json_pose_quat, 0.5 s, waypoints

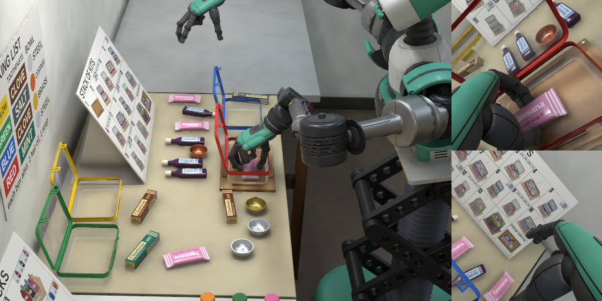R 599 -346 236, 8 2 -100, 94 33 9, 96, tips 15 -12 123, 23 106 124, 6 106 125, -10 40 66, -21 39 60. L 458 14 33, -1 0 -100, -100 1 1, 36, tips 15 -23 124, 23 -74 125, 7 -74 125, -10 -42 56, -22 -41 51. Base. Camera 530 1586 1075, 0 -84 -54, -100 0 1
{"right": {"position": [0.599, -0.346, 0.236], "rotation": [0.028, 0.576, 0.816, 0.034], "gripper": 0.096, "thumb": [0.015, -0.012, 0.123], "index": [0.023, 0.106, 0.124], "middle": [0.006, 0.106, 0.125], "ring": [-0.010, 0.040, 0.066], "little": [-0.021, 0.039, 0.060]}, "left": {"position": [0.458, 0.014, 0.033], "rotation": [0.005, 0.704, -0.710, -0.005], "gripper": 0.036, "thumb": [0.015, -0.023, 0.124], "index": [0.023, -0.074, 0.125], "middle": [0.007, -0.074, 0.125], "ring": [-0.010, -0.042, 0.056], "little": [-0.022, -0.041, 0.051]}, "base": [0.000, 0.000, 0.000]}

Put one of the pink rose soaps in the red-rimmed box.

{"right": {"little": [-0.020, 0.038, 0.061]}, "left": {"position": [0.458, 0.014, 0.031], "rotation": [0.007, 0.704, -0.710, -0.007], "gripper": 0.040, "thumb": [0.015, -0.022, 0.124], "index": [0.023, -0.076, 0.125], "middle": [0.007, -0.075, 0.125], "little": [-0.021, -0.041, 0.051]}}
